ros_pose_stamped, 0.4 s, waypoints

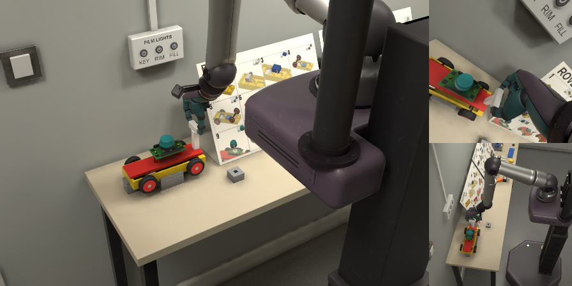R 542 57 143, 0 0 -100, 100 -2 0, 29, tips 15 15 124, 16 73 125, 6 45 63, -10 43 56, -22 41 51. Base. Camera -474 589 884, 71 -41 -57, -51 -86 -1
pose: {position: {x: 0.5420, y: 0.0569, z: 0.1433}, orientation: {x: -0.712, y: -0.702, z: 0.002, w: 0.000}}
gripper: {position: 0.0288}
thumb: {thumb_x: 0.0150, thumb_y: 0.0150, thumb_z: 0.1244}
index: {index_x: 0.0156, index_y: 0.0726, index_z: 0.1254}
middle: {middle_x: 0.0064, middle_y: 0.0450, middle_z: 0.0629}
ring: {ring_x: -0.0099, ring_y: 0.0425, ring_z: 0.0559}
little: {little_x: -0.0221, little_y: 0.0415, little_z: 0.0508}
base: {forward: 0.0000, left: 0.0000, turn_left: 0.000}

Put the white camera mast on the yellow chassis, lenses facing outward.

pose: {position: {x: 0.5416, y: 0.0562, z: 0.1425}, orientation: {x: -0.712, y: -0.702, z: 0.003, w: 0.000}}
gripper: {position: 0.0344}
thumb: {thumb_x: 0.0148, thumb_y: 0.0101, thumb_z: 0.1244}
index: {index_x: 0.0152, index_y: 0.0773, index_z: 0.1256}
middle: {middle_x: 0.0064, middle_y: 0.0443, middle_z: 0.0626}
ring: {ring_x: -0.0099, ring_y: 0.0415, ring_z: 0.0559}
little: {little_x: -0.0215, little_y: 0.0417, little_z: 0.0514}
base: {forward: 0.0000, left: -0.0001, turn_left: 0.000}
